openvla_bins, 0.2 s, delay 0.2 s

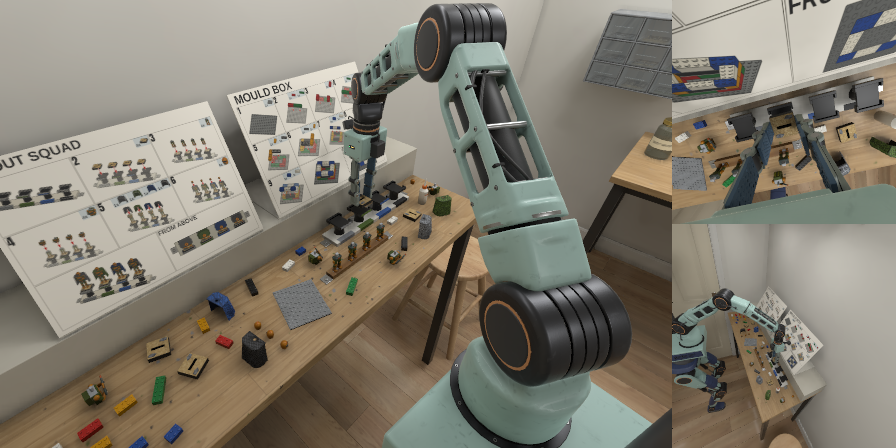R 69 -81 983, -2 79 61, 70 -42 57, 39. Base. Camera 635, 1 -79 -61

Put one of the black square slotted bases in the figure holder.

127 132 132 128 128 128 57 128 128 128
